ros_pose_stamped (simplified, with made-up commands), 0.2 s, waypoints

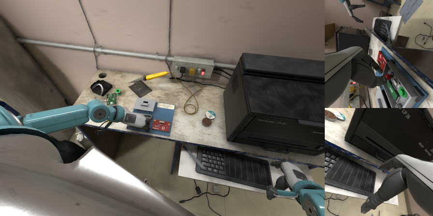R 412 -232 68, 0 0 -100, 100 0 0, 96, tips 15 -12 123, 21 106 124, 4 106 125. L 382 294 48, 56 8 -82, -23 97 -6, 4, tips 15 -33 125, 15 -60 125, 6 -44 74. Base. Head 31 53. Camera 124 38 626, 51 31 -80, 52 -85 0
right_pose: {position: {x: 0.4119, y: -0.2320, z: 0.0683}, orientation: {x: 0.707, y: 0.707, z: 0.000, w: 0.000}}
right_gripper: {position: 0.0960}
right_thumb: {thumb_x: 0.0150, thumb_y: -0.0120, thumb_z: 0.1231}
right_index: {index_x: 0.0212, index_y: 0.1056, index_z: 0.1243}
right_middle: {middle_x: 0.0040, middle_y: 0.1063, middle_z: 0.1253}
left_pose: {position: {x: 0.3823, y: 0.2944, z: 0.0479}, orientation: {x: -0.121, y: 0.947, z: 0.004, w: 0.298}}
left_gripper: {position: 0.0042}
left_thumb: {thumb_x: 0.0149, thumb_y: -0.0327, thumb_z: 0.1249}
left_index: {index_x: 0.0155, index_y: -0.0604, index_z: 0.1255}
left_middle: {middle_x: 0.0064, middle_y: -0.0435, middle_z: 0.0741}
base: {forward: 0.0000, left: 0.0000, turn_left: 0.000}
head: {pan: 0.548, tilt: 0.933}

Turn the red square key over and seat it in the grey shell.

right_pose: {position: {x: 0.4121, y: -0.2319, z: 0.0683}, orientation: {x: 0.707, y: 0.707, z: 0.000, w: 0.000}}
left_pose: {position: {x: 0.3806, y: 0.2934, z: 0.0459}, orientation: {x: -0.148, y: 0.966, z: -0.007, w: 0.213}}
left_gripper: {position: 0.0052}
left_thumb: {thumb_x: 0.0147, thumb_y: -0.0319, thumb_z: 0.1246}
left_index: {index_x: 0.0159, index_y: -0.0602, index_z: 0.1256}
left_middle: {middle_x: 0.0064, middle_y: -0.0433, middle_z: 0.0734}
base: {forward: -0.0006, left: 0.0001, turn_left: 0.000}
